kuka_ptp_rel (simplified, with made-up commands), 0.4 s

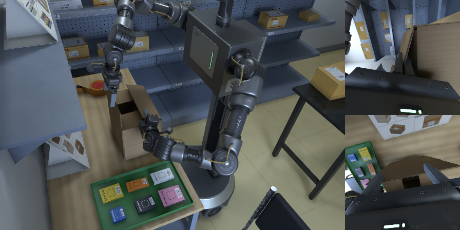R joints 117 -3 -117 79 -67 22 -4, 590 -16 329, 17 -1 -99, -6 -100 0, 110. L joints 39 36 -45 97 -56 37 109, 447 65 243, -22 -97 -6, 31 -2 -95, 3. Torso joints 817. Base. Camera 807 938 1123, -36 -63 -68, -89 45 6

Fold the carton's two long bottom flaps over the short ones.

R: PTP_REL {A1 -2.23, A2 1.63, A3 2.82, A4 11.34, A5 -0.07, A6 -6.99, A7 9.09}
L: PTP_REL {A1 0.09, A2 0.00, A3 -0.08, A4 -0.28, A5 -0.05, A6 0.21, A7 -0.14}
L: GRIP(0.2)
